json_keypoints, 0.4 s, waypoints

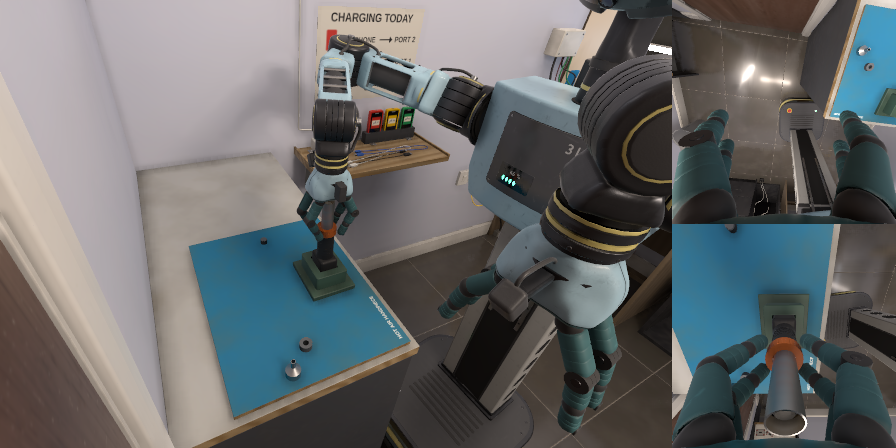R 400 -232 154, 0 0 -100, -99 12 0, 32, tips 18 -24 131, 19 24 131, -19 24 131, -19 -24 131. L 457 175 303, 0 0 -100, 0 -100 0, 112, tips 19 66 131, 19 -66 131, -19 -66 131, -19 66 131. Base. Camera 729 237 586, -48 -64 -59, -83 55 7
{"right": {"points": [400.0, -231.4, 273.8, 425.8, -234.7, 153.8, 373.9, -228.3, 153.8], "thumb": [18.3, -24.1, 130.6], "index": [18.6, 24.4, 131.3], "middle": [-18.6, 24.0, 130.8], "ring": [-18.6, -24.2, 131.1]}, "left": {"points": [457.3, 175.4, 422.5, 457.2, 109.6, 302.5, 457.0, 241.3, 302.5], "thumb": [18.6, 66.1, 131.0], "index": [18.6, -66.1, 131.1], "middle": [-18.6, -66.1, 131.1], "ring": [-18.6, 66.1, 131.0]}, "base": [0.0, 0.0, 0.000]}

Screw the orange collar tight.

{"right": {"points": [399.9, -231.4, 273.9, 416.2, -211.1, 153.8, 383.1, -251.8, 153.9], "thumb": [18.3, -24.2, 130.5], "index": [18.6, 24.5, 131.2], "middle": [-18.6, 23.8, 130.8], "ring": [-18.6, -24.3, 131.1]}, "left": {"points": [457.6, 175.6, 422.7, 457.5, 109.7, 302.8, 457.3, 241.4, 302.7]}, "base": [-0.1, -0.1, 0.000]}
